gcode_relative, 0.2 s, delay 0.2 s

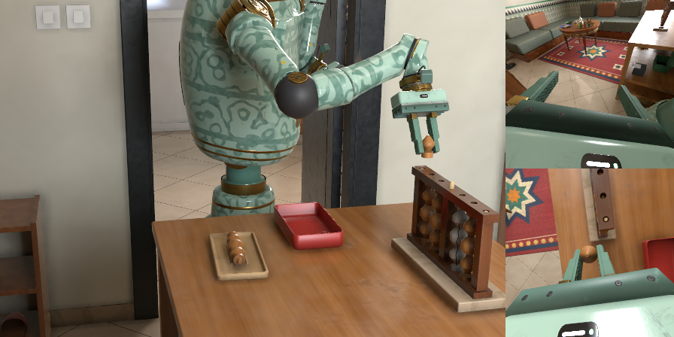R 494 -378 204, 23 -40 -89, -87 -50 0, 26. L 238 430 168, 79 -53 -31, -61 -73 -30, 110. Base. Camera 502 -2012 633, -22 93 -29, 97 23 0

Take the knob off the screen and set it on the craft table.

T1 G91 G1 X-1.0 Y0.8 Z-49.6 A-0.1 B0.2 C-3.7 S16.7
